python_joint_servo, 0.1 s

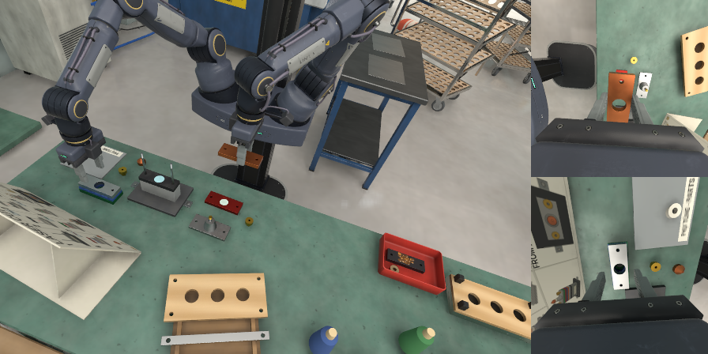R joints 10 51 2 68 -25 61 -86, 591 -301 893, 0 0 -100, -100 1 0, 52. L joints -13 31 11 92 -26 68 -55, 469 102 1031, 0 1 -100, 100 0 0, 42. Torso joints 535. Base. Camera 1032 253 1576, -68 -10 -73, -30 94 16
right.servo_j([0.175, 0.886, 0.041, 1.185, -0.437, 1.060, -1.494])
right.gripper.move(0.052)
left.servo_j([-0.222, 0.533, 0.192, 1.610, -0.460, 1.189, -0.961])
left.gripper.move(0.042)
torso.move(0.535)
base.move(0.000, 0.000, 0.000)

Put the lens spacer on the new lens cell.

right.servo_j([0.176, 0.891, 0.039, 1.190, -0.439, 1.048, -1.491])
left.servo_j([-0.222, 0.532, 0.193, 1.608, -0.458, 1.192, -0.963])
left.gripper.move(0.032)
